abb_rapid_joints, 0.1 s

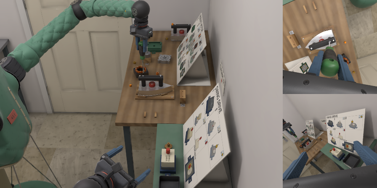R joints 29 56 13 110 -74 70 -8, 709 -487 318, 61 76 -22, 71 -65 -27, 110. L joints 114 52 -93 98 -71 103 -81, 760 302 289, -3 -3 -100, -78 63 0, 31. Torso joints 504. Base. Camera 757 -1246 1151, -1 80 -60, 100 -3 -5
T_ROB_R: MoveAbsJ [29.2,56.3,13.0,110.0,-73.8,70.3,-8.0], vmax, fine, tool0;
T_ROB_R: g_MoveTo 110.0;
T_ROB_L: MoveAbsJ [113.8,51.8,-93.2,97.9,-70.8,102.5,-81.0], vmax, fine, tool0;
T_ROB_L: g_MoveTo 31.4;
Set_torso [504.3];
Set_base [0.0,0.0,0.0];

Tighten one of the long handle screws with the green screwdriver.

T_ROB_R: MoveAbsJ [29.3,56.3,13.0,110.0,-73.8,70.3,-8.0], vmax, fine, tool0;
T_ROB_L: MoveAbsJ [115.6,52.0,-95.6,98.1,-70.3,100.5,-55.0], vmax, fine, tool0;
T_ROB_L: g_MoveTo 21.8;
